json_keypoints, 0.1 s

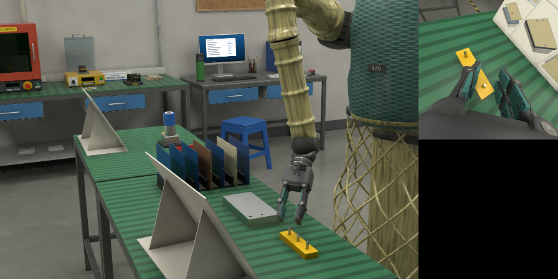R 680 -13 880, 65 20 -73, 31 -95 1, 38. Base. Camera 1854 771 1468, -71 -66 -25, -68 74 -2
{"arm": {"points": [601.3, -37.3, 967.4, 670.7, 14.5, 879.3, 688.4, -40.6, 879.9]}, "base": [0.0, 0.0, 0.000]}

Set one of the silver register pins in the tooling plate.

{"arm": {"points": [603.6, -36.8, 948.2, 675.3, 7.5, 860.2, 688.2, -32.1, 860.6]}, "base": [0.3, 0.0, 0.000]}
